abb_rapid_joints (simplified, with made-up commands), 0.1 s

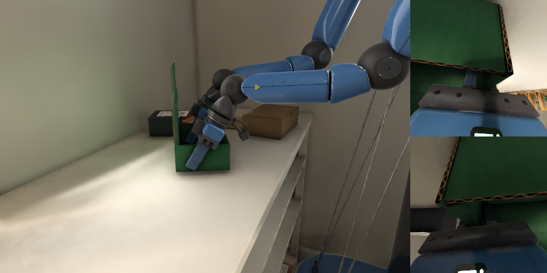R joints -13 17 68 -10 -55 11, 640 -120 29, 52 -2 -85, -8 99 -8, 17. L joints -18 15 71 -16 -58 27, 619 91 32, 52 7 -85, -8 100 4, 13. Torso joints 815. Base. Camera 563 788 342, 3 -95 -32, -100 -2 -3
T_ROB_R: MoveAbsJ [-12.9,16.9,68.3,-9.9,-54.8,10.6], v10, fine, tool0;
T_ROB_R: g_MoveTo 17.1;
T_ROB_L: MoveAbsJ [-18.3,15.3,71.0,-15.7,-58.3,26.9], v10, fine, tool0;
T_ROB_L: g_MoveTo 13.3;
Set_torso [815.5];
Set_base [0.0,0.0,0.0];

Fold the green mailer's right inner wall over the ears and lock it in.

T_ROB_R: MoveAbsJ [-12.9,17.2,66.8,-10.7,-53.2,11.1], v60, fine, tool0;
T_ROB_R: g_MoveTo 14.2;
T_ROB_L: MoveAbsJ [-18.7,16.3,68.3,-17.5,-57.7,28.3], v150, fine, tool0;
T_ROB_L: g_MoveTo 6.9;
Set_base [-0.1,0.1,0.0];
